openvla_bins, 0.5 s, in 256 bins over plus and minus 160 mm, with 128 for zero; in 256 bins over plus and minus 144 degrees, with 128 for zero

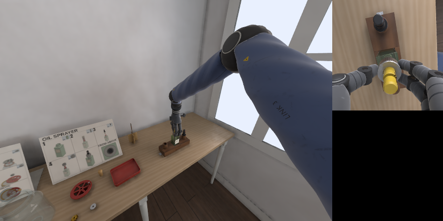R 74 177 904, 0 90 44, 33 42 -85, 35, tips 0 -28 175, 15 30 177, -15 29 177. Base. Camera 716, 0 -90 -44

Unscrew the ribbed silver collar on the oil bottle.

127 128 126 128 87 108 34 128 128 128 128 128 128 128 128 128 128 128 128
